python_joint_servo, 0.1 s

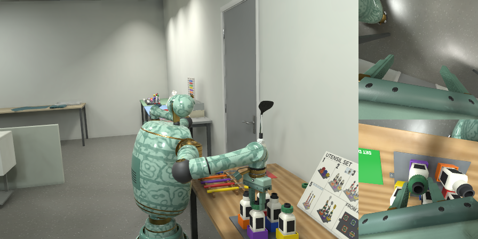R joints 102 123 -76 108 -129 126 111, 227 -618 949, 0 0 -100, -18 98 0, 42. L joints 108 34 75 94 40 128 5, 195 677 964, 0 0 -100, 0 100 0, 110. Torso joints 208. Base. Camera -457 -1651 1502, 34 93 -16, 94 -35 -5
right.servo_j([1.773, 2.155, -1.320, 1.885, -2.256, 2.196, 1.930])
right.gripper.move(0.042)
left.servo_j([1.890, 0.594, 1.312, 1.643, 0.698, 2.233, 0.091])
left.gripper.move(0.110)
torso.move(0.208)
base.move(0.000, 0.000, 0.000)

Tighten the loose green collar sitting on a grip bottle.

right.servo_j([1.855, 2.148, -1.358, 1.885, -2.325, 2.260, 2.378])
right.gripper.move(0.032)
left.servo_j([1.892, 0.594, 1.310, 1.644, 0.696, 2.233, 0.090])
